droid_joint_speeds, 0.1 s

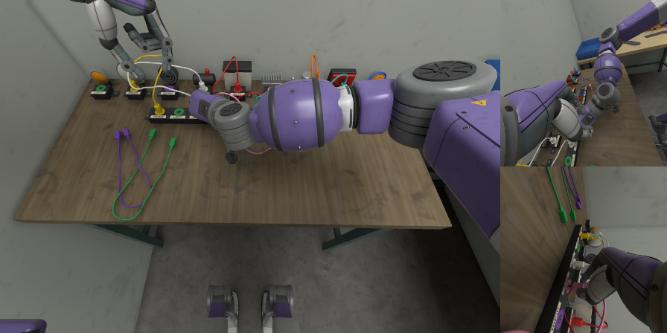R joints 98 15 -106 95 -1 -53 33, 570 98 57, 77 -16 -61, 27 96 9, 1, tips 14 36 123, 16 59 124, 7 45 62, -10 43 56. L joints 128 62 -92 105 124 -67 -21, 450 158 264, -23 -11 -97, -42 91 0, 15, tips 15 -26 124, 15 -68 125, 6 -43 74, -10 -40 66. Torso joints 420. Base. Head 0 62. Camera 154 0 482, 47 0 -88, 0 -100 0

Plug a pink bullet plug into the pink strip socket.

[0.11, 0.00, -0.02, 0.11, 0.10, -0.08, 0.01, 1.00, 0.000, 0.000, 0.000, 0.000, 0.000, 0.000, 0.000, 0.000, 0.000, 0.000, 0.000, 0.000, -0.01, 0.01, -0.01, 0.02, -0.01, 0.01, 0.01, 0.85, 0.000, 0.000, 0.000, 0.000, 0.000, 0.000, 0.000, 0.000, 0.000, 0.000, 0.000, 0.000, 0.004, 0.000, 0.000, 0.00, 0.00, 0.00]
